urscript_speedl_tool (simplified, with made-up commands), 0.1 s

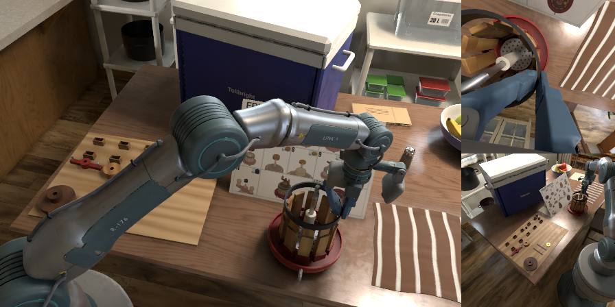R 301 769 639, -1 100 0, 97 1 -24, 4. Base. Camera 1706, 2 67 74, 100 -2 0

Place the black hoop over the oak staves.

speedl(in_tool([0.001, 0.001, 0.020, 0.00, 0.00, 0.00]), a=5)
rq_move(255)
set_base([0.000, 0.000, 0.00])
